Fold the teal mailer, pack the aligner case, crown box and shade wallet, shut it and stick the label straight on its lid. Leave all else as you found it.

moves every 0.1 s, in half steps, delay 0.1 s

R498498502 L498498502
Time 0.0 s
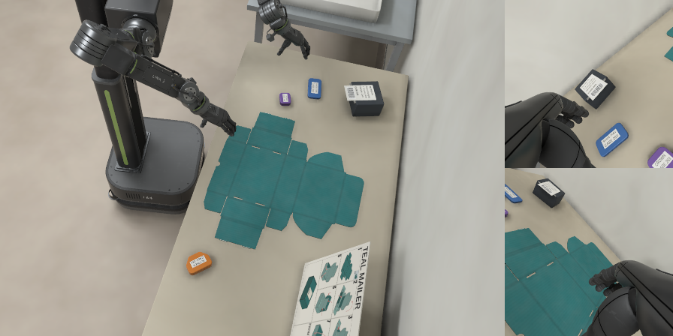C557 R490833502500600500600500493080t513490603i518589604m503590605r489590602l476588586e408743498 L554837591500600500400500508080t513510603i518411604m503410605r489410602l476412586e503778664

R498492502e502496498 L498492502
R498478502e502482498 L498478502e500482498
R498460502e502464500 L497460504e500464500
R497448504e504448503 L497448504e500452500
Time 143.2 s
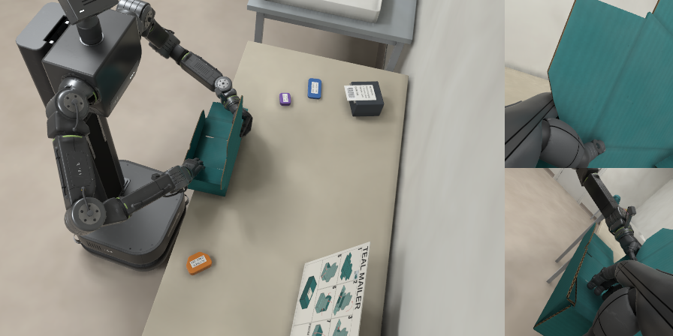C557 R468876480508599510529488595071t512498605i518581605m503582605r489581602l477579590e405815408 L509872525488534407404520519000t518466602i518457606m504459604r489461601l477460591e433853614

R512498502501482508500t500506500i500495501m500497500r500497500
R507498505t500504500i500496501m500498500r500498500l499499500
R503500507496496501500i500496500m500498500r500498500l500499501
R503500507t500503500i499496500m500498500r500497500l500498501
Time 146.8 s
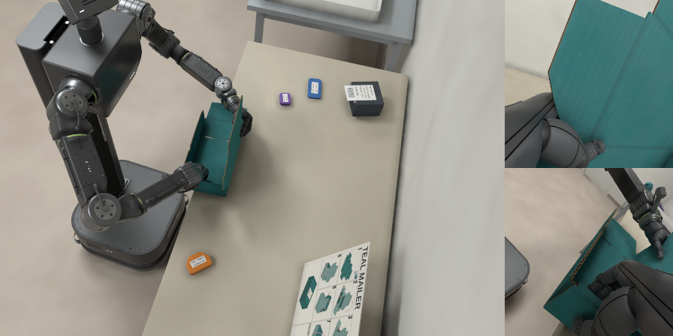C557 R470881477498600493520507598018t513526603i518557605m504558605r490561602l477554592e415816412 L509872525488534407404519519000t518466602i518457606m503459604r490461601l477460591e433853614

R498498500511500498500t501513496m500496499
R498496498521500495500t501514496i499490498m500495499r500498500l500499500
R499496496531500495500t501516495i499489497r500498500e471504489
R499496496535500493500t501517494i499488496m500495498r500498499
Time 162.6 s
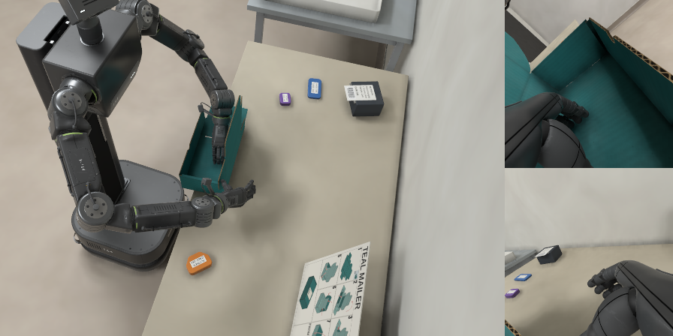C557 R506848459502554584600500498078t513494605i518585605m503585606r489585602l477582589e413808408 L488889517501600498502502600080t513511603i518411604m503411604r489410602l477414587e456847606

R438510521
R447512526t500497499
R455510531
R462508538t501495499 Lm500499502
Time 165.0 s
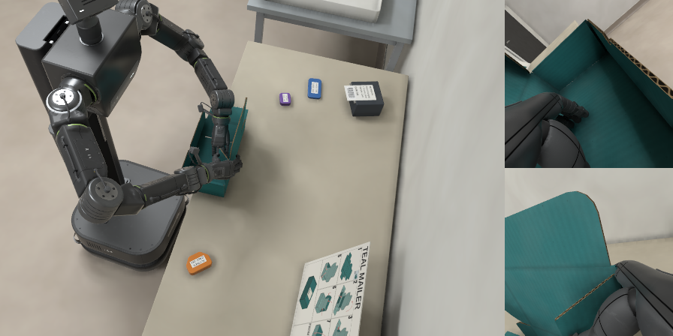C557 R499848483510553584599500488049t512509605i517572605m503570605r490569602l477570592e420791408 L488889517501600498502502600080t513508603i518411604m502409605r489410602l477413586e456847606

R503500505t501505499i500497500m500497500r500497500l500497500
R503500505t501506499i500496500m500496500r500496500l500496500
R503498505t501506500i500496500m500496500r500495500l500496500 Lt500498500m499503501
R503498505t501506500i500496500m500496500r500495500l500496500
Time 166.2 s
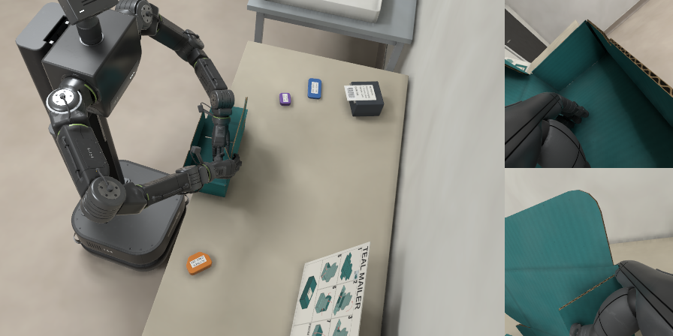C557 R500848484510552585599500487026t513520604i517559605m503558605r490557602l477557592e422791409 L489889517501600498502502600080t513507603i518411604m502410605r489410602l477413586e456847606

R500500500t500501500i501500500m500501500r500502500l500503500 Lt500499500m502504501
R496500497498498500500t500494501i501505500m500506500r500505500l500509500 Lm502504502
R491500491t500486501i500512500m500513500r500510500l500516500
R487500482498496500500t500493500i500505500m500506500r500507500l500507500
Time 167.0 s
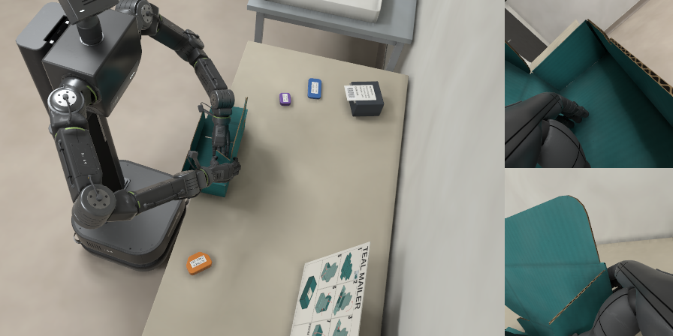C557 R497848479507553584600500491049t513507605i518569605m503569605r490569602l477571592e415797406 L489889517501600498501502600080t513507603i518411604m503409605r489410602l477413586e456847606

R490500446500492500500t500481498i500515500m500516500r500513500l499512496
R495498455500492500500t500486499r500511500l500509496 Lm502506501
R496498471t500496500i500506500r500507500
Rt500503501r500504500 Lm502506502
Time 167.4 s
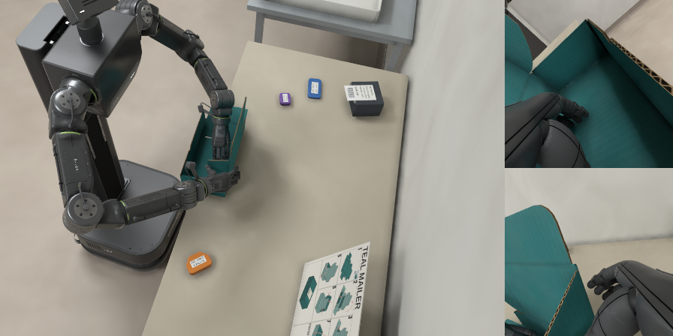C557 R496848471503553585600501496080t512489603i518584605m503584605r489583602l477583588e407804405 L489889517501600498501502600080t513507603i518411604m503409605r489410602l477413586e456847606

R498500498 Lm502507502
hold
hold
Rt500501500
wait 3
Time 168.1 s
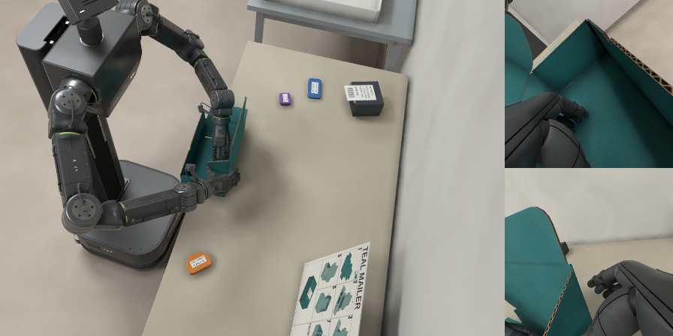C557 R495848470503553585600500496079t513494604i518585605m503585605r489586602l477584588e406805405 L489889517501600498501502600080t513507603i518411604m503410605r489410602l477413586e456847606

Lt499499500m502508502
hold
hold
hold
Lm503508502
hold
hold
hold
Lm502509502
hold
hold
hold
hold
hold
hold
hold
hold
hold
Lm502510502
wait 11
R489480464492490499500t500499500i500501500m500501500r500502500l499502499 L495480503m502510502
R478456434484480498500t500496499i500504499m500504500r500505500l499504498 L495452507504498503500t499491503i500503501m501508501r500503500l500503501
R462426431476472496500m500504500r500504500 L494422523499488508500t500485502i500508501m499508500r500508500l500507503
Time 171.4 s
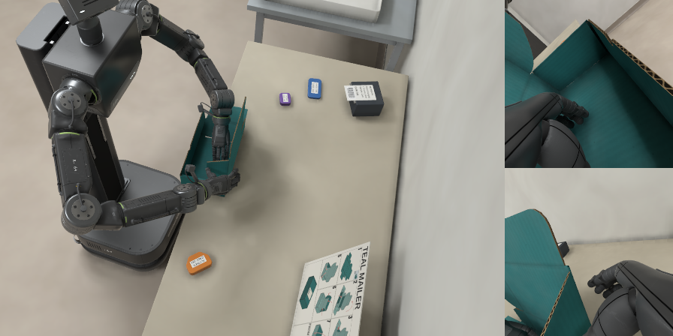C557 R495847467501555584600500499080t512493604i518586605m503586605r489587602l477585588e405805404 L488888517501600499502501600080t513507603i518411604m505416606r489410602l477414587e456847606

R450406460470466495500 L493406541492476513500t500484502i500512501m498507499r500512500l500510505
R440398507466464495500 L494402564487468518500t500490500i500512500m499510499r500511500l500512503
R440404549464464494500e493440491 L497404581482464522500t500495499i500510499m500511499r500512500l500505501
R442428584462466494500 L502404589482462524500t500501500i500509500m500505500r500510500l500505500
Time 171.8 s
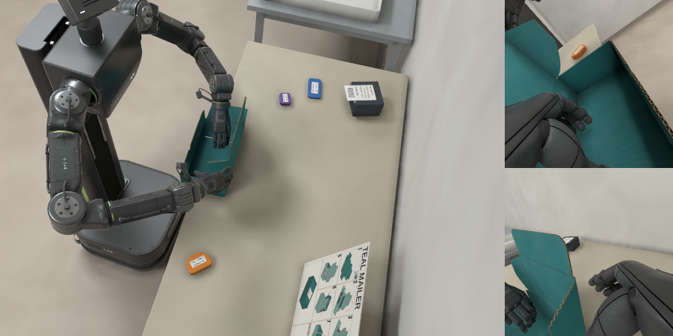C557 R487833461489567573599499516080t512490603i518588605m503589605r489590602l476588586e399798402 L488873523494600494488505599052t512490605i518425605m503426605r489423602l477428592e456843613

R447458605462470494500 L504404590480464525500t500499500i500505500m500504500r500505500
R455500616461472492500 L507402584480464525500t500494499i500504500r500503500
R466538616461476492500 L509400574478466525500t501478496i500509499m500506499
R480574604461482490500 L515402561478466525500t500500499i500501500m500501500
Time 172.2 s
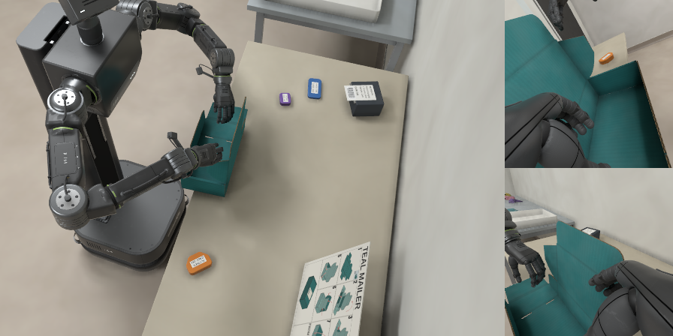C557 R479828477481582554594501533080t512490603i518588605m503589605r489590602l476588586e403790402 L488858537484597481467513594042t513487604i517432605m503432605r489431602l477430592e452834628

R490598590463486488500 L521406548480466527500t500506500
R497616570466492486500e580530533 L529412533480464527500
R503624555468496487500 L537420524481464527500t500505501
R510630542468502487500 L548434518484462526500
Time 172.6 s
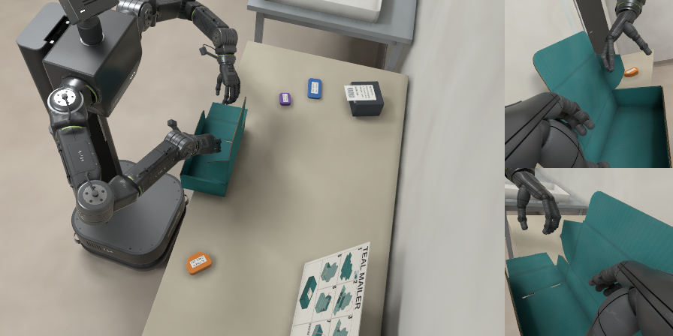C557 R477844490482592535592503539080t512490603i518588605m503589605r489590602l476588586e416792406 L492843544476591466448517583042t513488604i518433605m503432605r489431602l477430592e449824637

R513634534468506485500 L556446517486462524500
R518636529466510483500 L560460518488460522500e511500494
R518636529466514483500 L562472518490458523500
R517630533464520482500 L560482520493458521500
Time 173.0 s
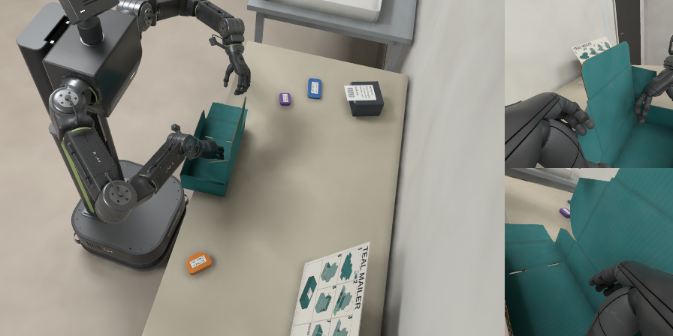C557 R480866496490598518593503536080t512490603i518588605m503589605r489590602l476588586e427803413 L501834546472584453429514569044t513489605i518433605m503432605r489431602l477430592e450822638

R514618537466524483500e542596580 L555492521495456519500
R510582528474520486500 L549496520495456517500
R503544517485512492500 L542500519497456518500
R499518504 L532502513499456518500
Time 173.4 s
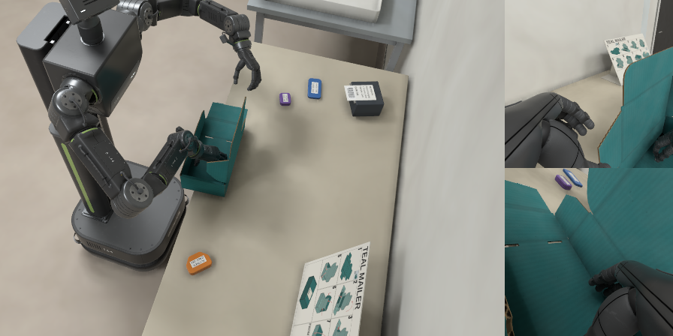C557 R483884500499600502597500526080t512490603i518588605m503589605r489590602l476588586e433818425 L510833549475579444413507549044t513489605i518433605m503432605r489431602l477430592e451821637

L523504508499454516500
L510506500501454516500
L501510494502458514500t500498500i500502500m500502500r500503500l500502500
L493524479500470510500t500494500i500503500
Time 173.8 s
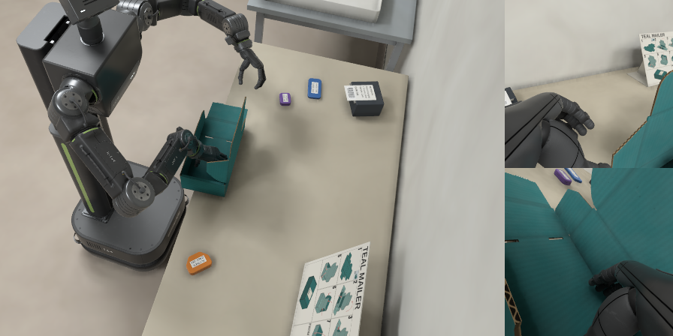C557 R483885501500600500597500524080t512490603i518588605m503589605r489590602l476588586e434820427 L514834550482577439403498526043t513489605i518433605m503432605r489432602l477430592e451821637

L490540462t500498500i500502500m500502500r500502500
L487552453500492502500t500495500i500502500m500502500r500504500l500504500
L485554451t501485497i500508499m500505499r500506500l500506500
L486546459t500496500i500505500m500505500r500505500l500504500
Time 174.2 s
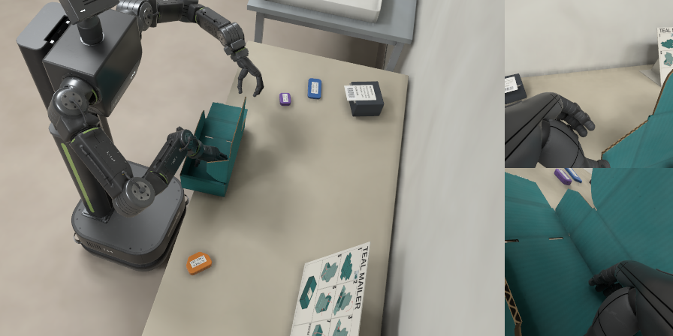C557 R483885501500600500597500524080t512490603i518588605m503589605r489590602l476588586e434820427 L513840545486576437401494516036t513484605i517436605m503435605r489436602l477434592e451826634

L489536468t500497500i500504500m500505500r500505500l500505500
L492530474i500503500m500504500r500504500l500504500
L492526476t500498500i500502500m500501500
Lt501486496i500507498m500503499
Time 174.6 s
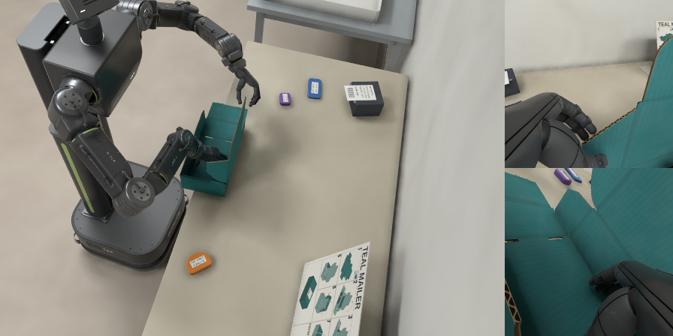C557 R483885501500600500597500524080t512490603i518588605m503589605r489590602l476588586e434820427 L512847540486576437401494515024t513479604i517442605m503441605r490442602l477440592e451832630

L495508491t500498500i500501500m500501500
Lt501491497i500505499m500504499
Lt499507502i500498501m500501501
Li500498501
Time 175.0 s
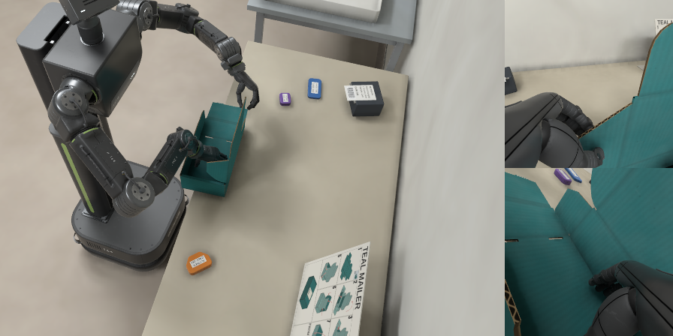C557 R483885501500600500597500524080t512490603i518588605m503589605r489590602l476588586e434820427 L512848538486576437401494515013t513470603i517446604m503444604r490443602l477441592e451834628

hold
hold
hold
R498500498
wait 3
R496510497 L496500497
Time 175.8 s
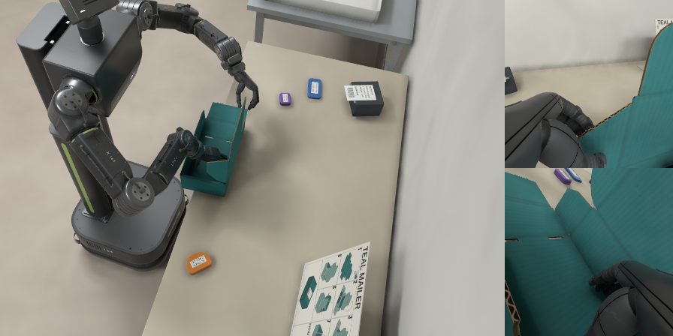C557 R483885500500600500597500524080t512490603i518588605m503589605r489590602l476588586e434820427 L512848538486576437401494515021t512477604i517444605m503443606r490443602l477441592e451834628

R494522497 L494500497500502498500
R494530499
R496530499 L496498497
L496498497500500500500
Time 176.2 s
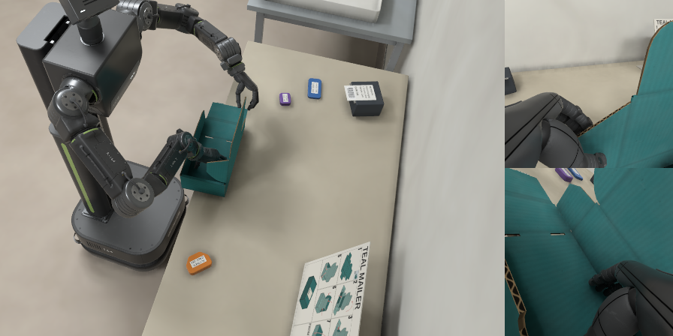C557 R483888500500600500597500524080t512490603i518588605m503589605r489590602l476588586e433822427 L511849538486576437401495516021t512477604i517444605m503443606r490443602l477441592e451834628

R496514499
hold
Rm501500501 Lt500497500i500503500m500503500r500503500l500503500
Lt500495500i500505500m500506500r500505500l500505500
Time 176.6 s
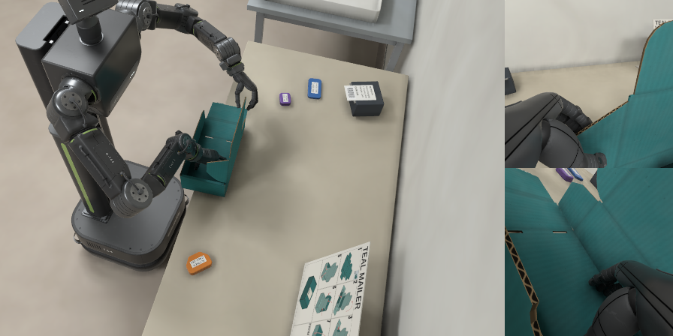C557 R483889500502600500597498524080t512489603i518588605m503590604r489590602l476588586e432823427 L511848538486576437401495516021t512477604i517444605m503443606r490443602l477441592e451834628

Lt500495500i500506500r500506500
Rm501500502 Lt500495500i500506500m500506500r500506500l500505500
Lt500495500i500506500m500506500r500506500l500505500
Rt501501500 Lt500495500i500506500m500506500r500506500l500505500
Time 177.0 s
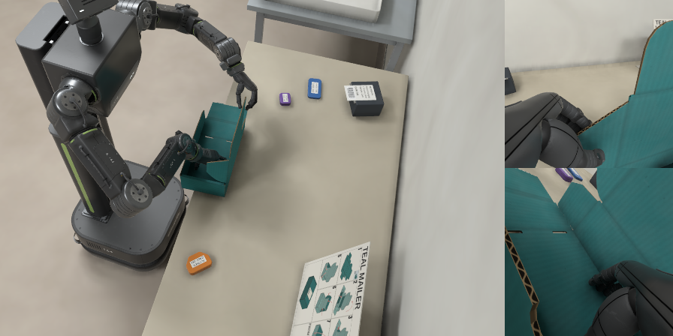C557 R483889500502600500597498524080t512489603i518588605m503590604r489590602l476588586e432823427 L511848538486576437401495516010t512472605i517450606m503449606r490449602l477446592e451834628

Lt500495500i500506500m500506500r500506500l500505500
Lt500495500i500505500m500505500r500505500l500505500
Rm501501502 L500500500500502500500t500498499i500503499m500501499r500505500l500506500
L506500499500516500500t502484493i499509496m500504497r500505499l500507500
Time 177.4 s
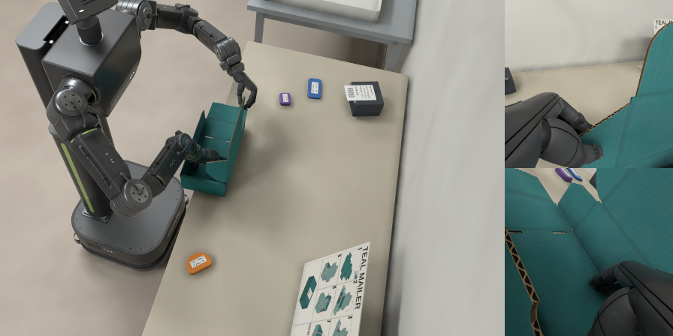C557 R483889500502600500597498524080t513489603i518588605m503589605r489590602l476588586e432823427 L511848538486576437401495516001t512468605i518455606m503456606r489456603l477452592e451834628

L511502498500530500500t504470484i499515492m501507495l500506500
L517500497498540502500t506462476i498519489m501510494r501506497
L517500497498544502500m501509495
Rt500501500 L519500497496546501500i499522488m500510495
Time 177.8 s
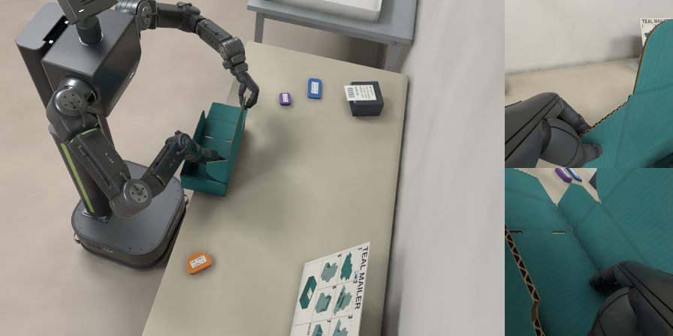C557 R483889500503600500597497524080t513489603i518588605m503590606r489590602l476588586e432823427 L512849537478576440404495528000t513466604i516456606m504457604r489460602l477459592e454832628

Rt500502500 L517498495496546499500t504465478
Rm502501500 L517498493496546499500r501503499
Rt500502500 L515498492498546500500
Rt501503500 L516498490498548500500
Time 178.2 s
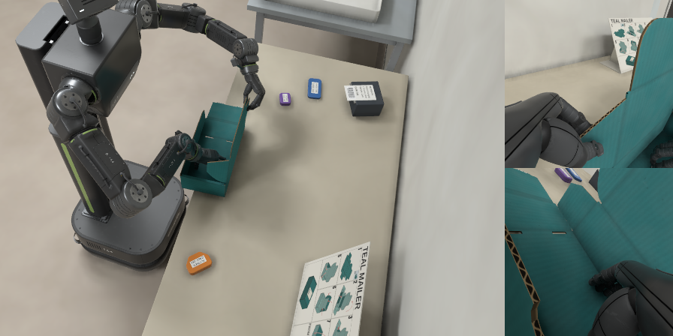C557 R483889500503600500597497524080t513491603i518588605m503589606r489590602l476588586e432823427 L514849537463575446415495552000t514467604i518456606m506458605r490461601l477460592e459831625

L516498490498544500500
L507498493498520500500
L498498500500492500500
L491498505502472500500
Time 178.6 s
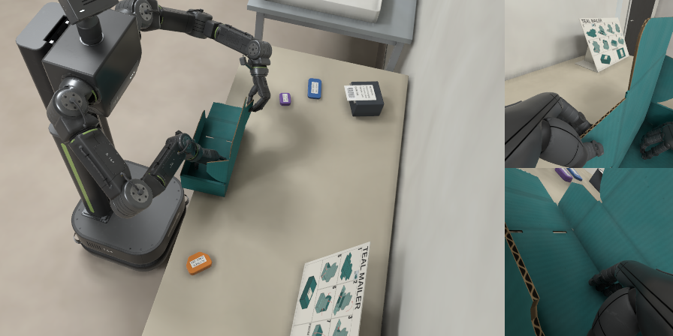C557 R483889500502600500597498524080t514492603i518588605m503590605r489590602l476588586e432823427 L517849536451575455429496570000t514467604i518456606m506458605r490462602l477460592e465831619

Rt499501501 L487498506502462500500
L487498506502458500500
L487498506502458500500
Rt499501500 L487498504502458500500
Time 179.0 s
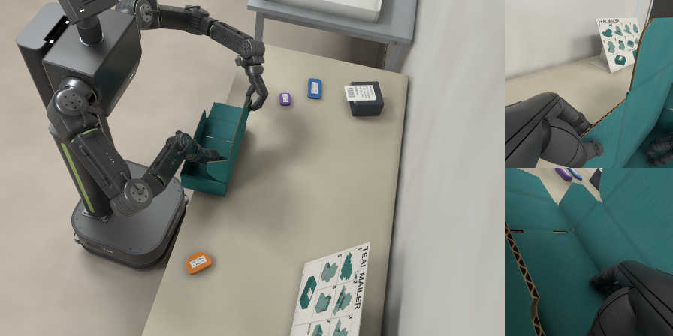C557 R483889500502600500597498524080t514493603i518588605m503590605r489590602l476588586e432823427 L516849537460575447417495556000t514467604i518456606m506458605r490461602l477460592e461830624

L485498504502458500500
Rt499501500m502499502 L485496504502460500500
Rt499502501 L485496504502462500500t501472485i498516492m499508495
L489496502500472500500t500490496i499506498m499503499r500501499
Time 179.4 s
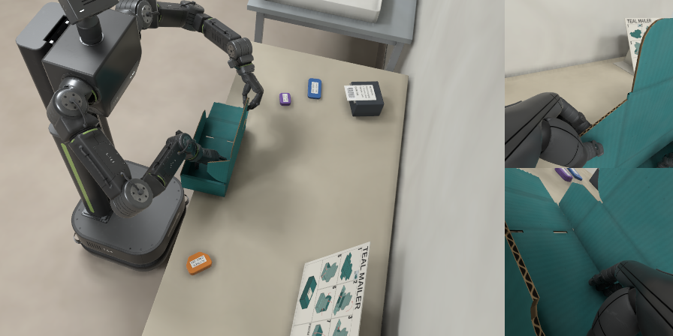C557 R483889500502600500597498524080t514493603i518588605m503591605r489590602l476588586e432823427 L514849537474576441406495535000t514467604i518456606m506458605r490461602l477460592e456830628

Rt499502500 Lt500501500i500499500m500499500r500500499l500499500
Rt498501500m502498501 Lt500501500i500499500m500499500r500499500l500498500
L500498500500498500500t501501500i500498500m500498500r500499500l500497500
L500500500t501501500i500497500m500498500r500498500l500497500
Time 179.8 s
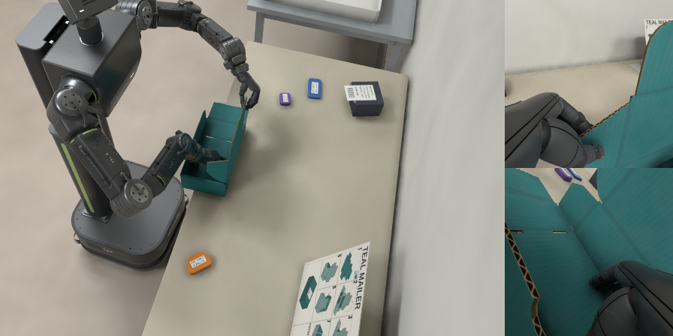C557 R483889500502600500597498524080t513493603i518588605m503591605r489590602l476588586e432823427 L513848537481576438403495523001t514470605i518455606m506456605r489459602l477459592e454831629

Lt500504500i500493500m500494500r500495500l500495500
Lt499510500i500489500m500488500r500482500l499484500
Rt498501500 Lt499512500i500487500m499488500r500485500l499483500
Lt499509500m498489500r501486499
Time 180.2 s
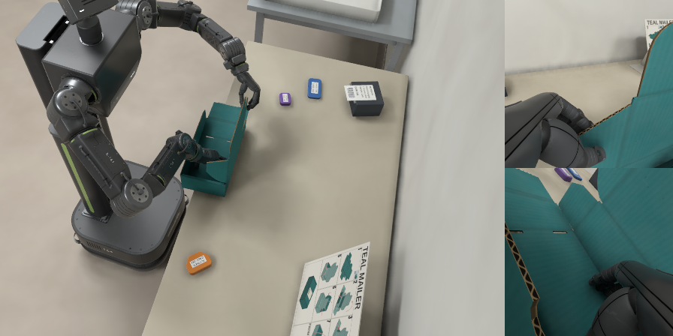C557 R483889500502600500597498524080t513493603i518588605m503590605r489590602l476588586e432823427 L513848537481576438403495523011t514474605i518449606m506450605r489452603l477452592e454831629

Ll501492500
Rm502497501 Lr500497500l501496500
Lm499499500
hold
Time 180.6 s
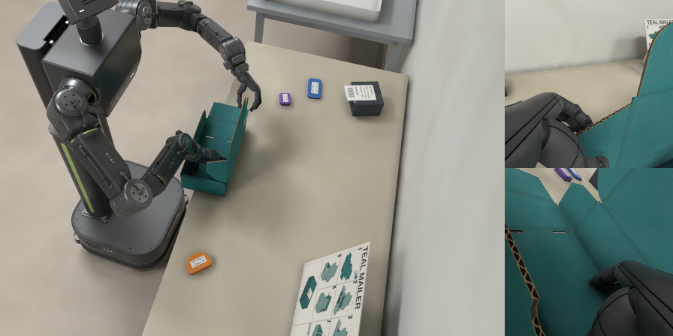C557 R483889500502600500597498524080t513493603i518588605m503590605r489590602l476588586e432823427 L513848537481576438403495523030t513482605i518439606m504439605r490438602l477437592e454831629

L500496502t500501500i500498500m499498500r500499500l500498500
L503476517t500504500i500495500m500495500r500496500l500496500
L509456536t500502500i500498500m500498500r500498500l500498500
L515438549t500507500i500494500m500494500r500494500l500494500
Rm503497502 L516442553500502502500t500502500i500499500m500499500r500498500l500498500
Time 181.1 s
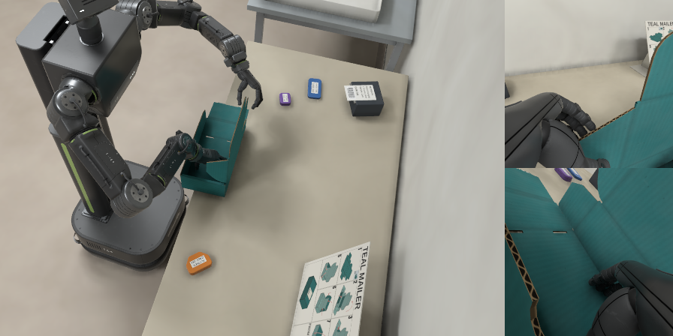C557 R483889500502600500597498524080t513492603i518588605m503590605r489590602l476588586e433823427 L514846540481576438403495523036t513485605i518436606m503436605r489436602l477434592e454829631

L513494545498510510500t500507500i500493500m500493500r500493500l500494500
L513556534497518520500t500508500i500492500m500492500r500492500l500494499
L512604526495528521500
L513624520493534519500
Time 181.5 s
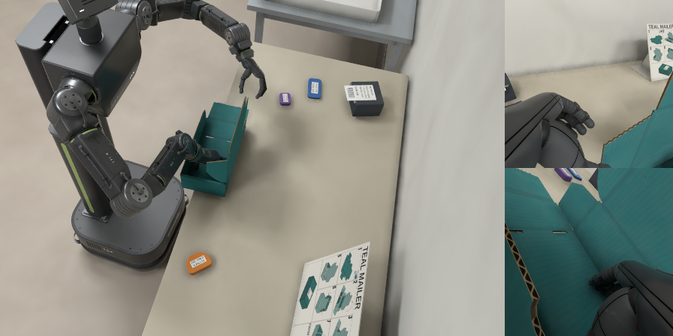C557 R483889500502600500597498524080t513493603i518588605m503590605r489590602l476588586e432823427 L516843547475575438404491527049t513491605i518430606m503430605r489429602l477428592e454823635

Rm502496502 L512632514494538509500l500499500
Rm502496501 L511634510496540499500
L507634505498538489500
L504626503501532482500l500499500
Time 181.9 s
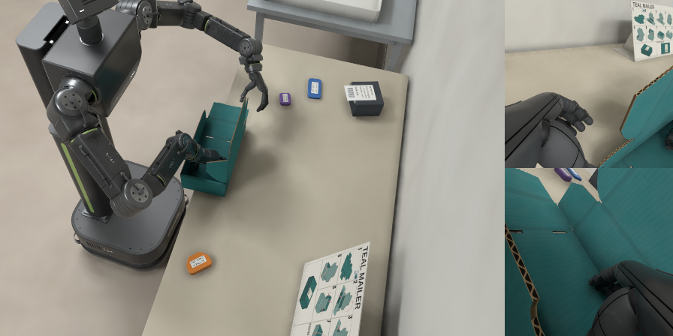C557 R483889500502600500597498524080t513492603i518588605m503590605r489590602l476588586e432823427 L517863550458570443413485546057t513496605i518426606m503426605r489425602l477425591e454831629

L500590502502522484500
Rt498502500 L498550502
hold
hold
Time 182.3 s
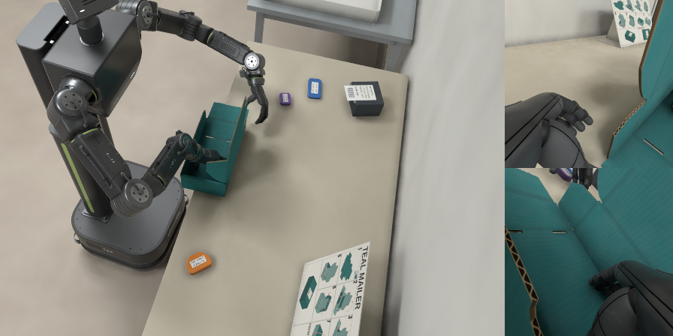C557 R483889500502600500597498524080t513492603i518588605m503590605r489590602l476588586e432823427 L518879551455573449419491558057t513496605i518426606m503426605r489425602l477424591e454837622

hold
Rm502495502
hold
Rt498502501
L500498498
hold
Rt498502500
L500500498
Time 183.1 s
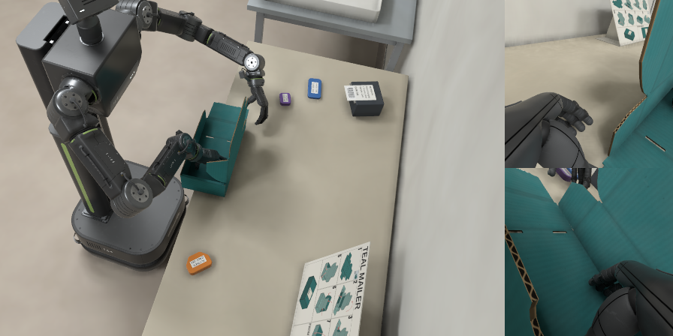C557 R483889500502600500597498524080t513493604i518588605m503590605r489590602l476588586e432823427 L518880551455574450419491559057t513496605i518426606m503426605r489425602l477424591e454838622

hold
Rm502495502
hold
hold
hold
hold
Rm502494502
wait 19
Rm502493502
hold
hold
hold
Rt499502500
hold
Rt499502501
hold
hold
R496512499t499502500
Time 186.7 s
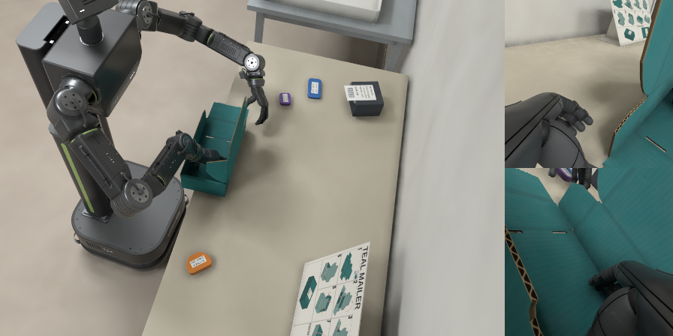C557 R483889500502600500597498524080t513492604i518588605m503590605r489590602l476588586e432823427 L518880551455574450419491559057t513496605i518426606m503426605r489425602l477424591e454838622

Rt499501500
L495504491
L489518470
L479528456500504500500
L465528464502506498500
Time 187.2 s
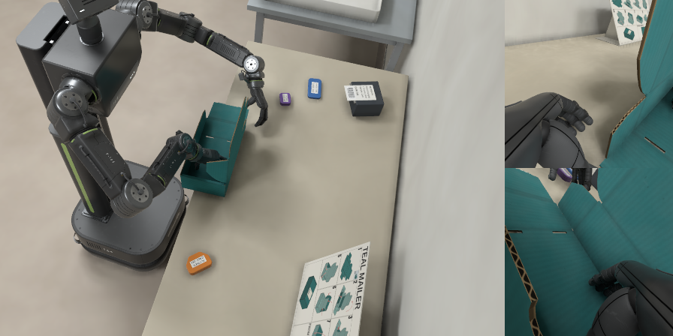C557 R483889500502600500597498524080t513492603i518588605m503589605r489590602l476588586e432823427 L517882549455574450420491559057t513496605i518426606m503426605r489425602l477424591e454838621

Rm502494502 L454520485505510495500i500499500r500501500l500501500
L442510507508514487500t500492500i499503500m500502500
L437504516509520481500t500497500i500502500m500504500r500504500l500504500
L437500512510522475500t500497500i500503500
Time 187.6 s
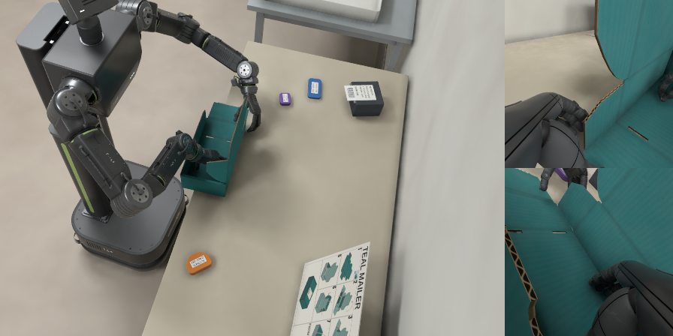C557 R483889500502600500597498524080t513492603i518588605m504589605r489590602l476588586e432823427 L510885546456577455423493563053t513493605i518427606m503427605r489426602l477425591e452840621

L441500501511522471500t500497500i500499500m500505500r500505500l500505500
L449500488509518469500t500494500i500503500m500501500r500504500
L455502479507514471500t501484498i500509500m500503500
L462502472504512474500t501484497i500511499m500504499r500503500l500502500
